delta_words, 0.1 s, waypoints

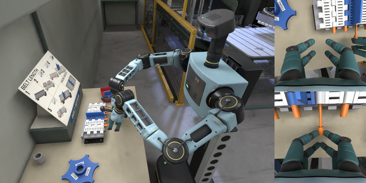R -124 752 786, -5 100 0, -8 0 100, 9, tips 18 -11 131, 19 15 131, -19 6 131, -19 -7 130. L -124 684 617, -32 94 11, 2 -11 99, 26, tips 19 21 131, 19 -21 131, -19 -21 131, -19 21 131. Base. Camera 816, 0 60 80, 100 -1 0

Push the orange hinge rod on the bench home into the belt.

R left 30 near 3 ccw 1 tipleft 1 close 9t500505498i500491497m500493497r500506497 L near 1 tipaway 0 open 1t500501500i500499500m500501500r500499500 B500500500
